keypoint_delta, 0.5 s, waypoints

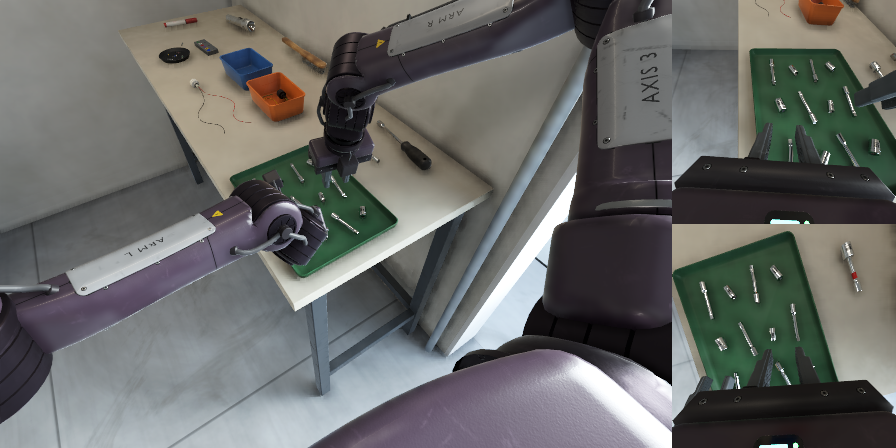R 0 489 538, -10 96 27, 93 -1 37, 32. L -97 527 450, -21 68 70, 94 -7 34, 32. Camera 577, 0 76 65, 100 0 0

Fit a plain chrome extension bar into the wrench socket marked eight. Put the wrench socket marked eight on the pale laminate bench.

R472534506496496515497497511 L548491456484508492486501488
